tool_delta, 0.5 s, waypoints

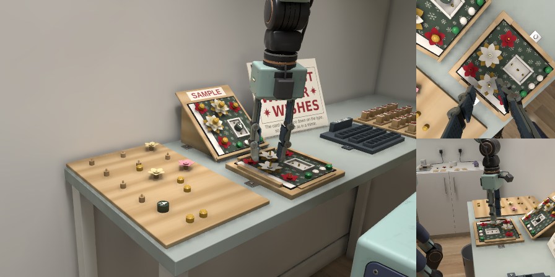R 140 300 786, -1 100 7, 99 0 15, 44. Base. Camera 363, 1 34 94, 100 -4 0

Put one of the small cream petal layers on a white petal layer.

R496342480500495485498 B500500500
